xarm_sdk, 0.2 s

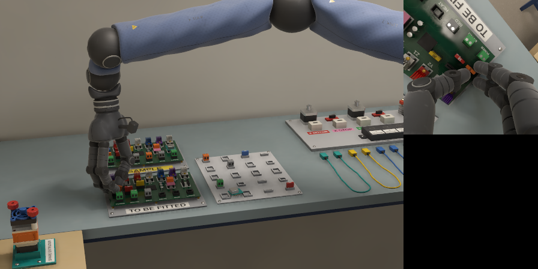R 943 113 38, -17 15 -97, 9 99 13, 4, tips 0 -12 174, 15 14 177, -15 15 178. Base. Camera 6 1234 774, 48 -79 -39, -85 -52 -1
arm.set_servo_cartesian([942.5, 112.6, 37.7, 172.2, -10.6, 176.1])
arm.set_gripper_position(22)
arm.move_thumb(0.0, -11.9, 173.6)
arm.move_index(15.2, 14.0, 176.6)
arm.move_middle(-15.2, 15.0, 177.9)
base.move(0.0, 0.0, 0.0)

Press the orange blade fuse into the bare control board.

arm.set_servo_cartesian([941.6, 111.4, 38.2, 171.4, -8.2, 177.2])
arm.set_gripper_position(0)
arm.move_thumb(0.0, -3.9, 170.7)
arm.move_index(15.2, 5.0, 173.6)
arm.move_middle(-15.2, 4.0, 173.9)
base.move(0.0, -0.1, -0.1)
